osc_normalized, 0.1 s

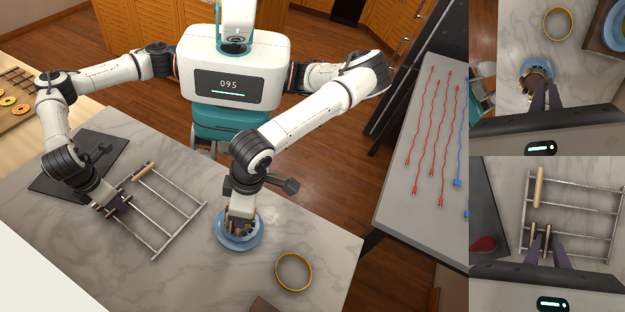R 473 -253 905, -19 10 -98, 46 89 0, 27. L 508 96 1005, 1 0 -100, 100 -3 1, 9. Base. Camera 812 98 1618, -63 -6 -77, -15 99 5

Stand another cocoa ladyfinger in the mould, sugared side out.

[0.000, 0.000, 0.000, 0.000, 0.000, 0.000, 0.58, 0.000, 0.000, -0.013, 0.000, 0.000, 0.000, 0.90, 0.000, 0.000, 0.000]
